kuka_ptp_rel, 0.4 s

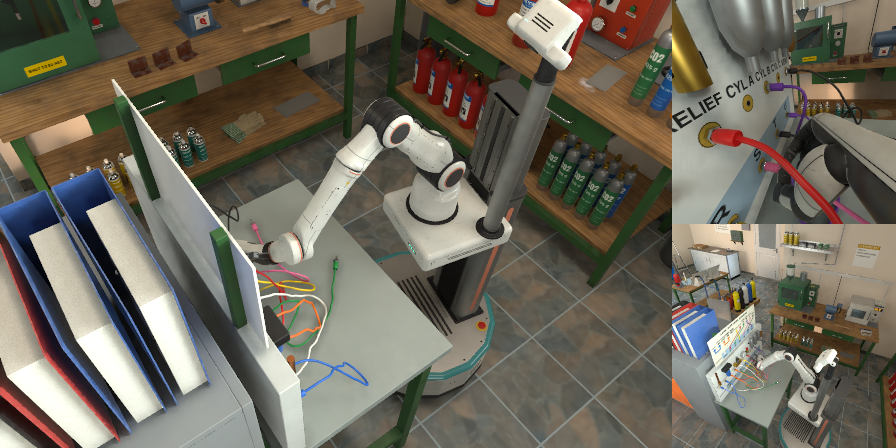R joints -11 34 108 93 -42 19, 777 8 69, 66 15 -74, 22 -98 0, 0, tips 24 56 153, 26 77 156, 9 63 94, -14 60 83, -31 58 76. Torso joints 540. Base. Camera 831 952 1409, -26 -58 -77, -92 39 1

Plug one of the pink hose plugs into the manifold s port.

PTP_REL {A1 0.00, A2 -0.06, A3 0.07, A4 -0.03, A5 -0.01, A6 0.05}
GRIP(14.7)
SET_thumb({thumb_x 0.0, thumb_y -6.0, thumb_z 0.7})
SET_index({index_x -1.9, index_y 10.1, index_z 0.7})
SET_middle({middle_x -0.9, middle_y 0.4, middle_z 1.0})
SET_ring({ring_x 0.2, ring_y -1.1, ring_z 7.0})
SET_little({little_x 0.6, little_y -0.9, little_z 3.2})
SET_base({forward -0.3, left 0.0, turn_left -0.01})
